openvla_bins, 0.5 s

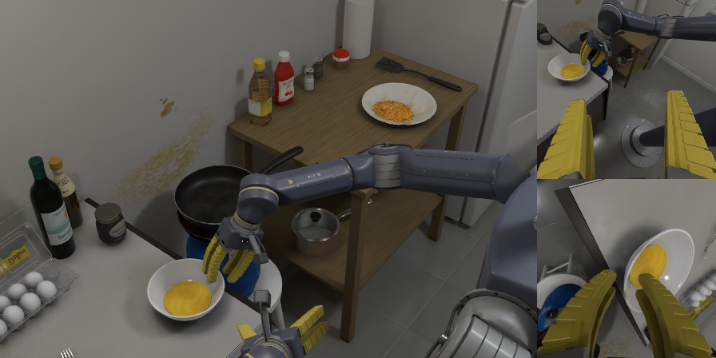R -117 228 1643, -41 81 43, -81 -10 -58, 35. L 27 264 1248, 15 -13 98, 95 -26 -18, 110. Camera 1298, -1 -76 -65

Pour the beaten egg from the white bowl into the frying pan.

119 147 138 128 128 128 78 128 128 128 128 128 128 255
